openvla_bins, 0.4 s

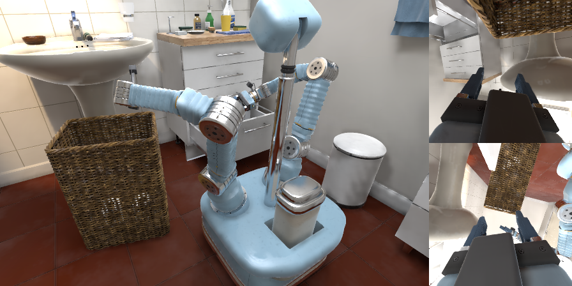R 82 -178 1238, -88 47 -10, 46 75 -48, 66. L -295 -180 941, -13 -14 98, -97 -19 -16, 71. Camera 1001, -1 -87 -49

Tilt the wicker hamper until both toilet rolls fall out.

99 152 121 161 81 132 179 118 142 125 118 98 169 193
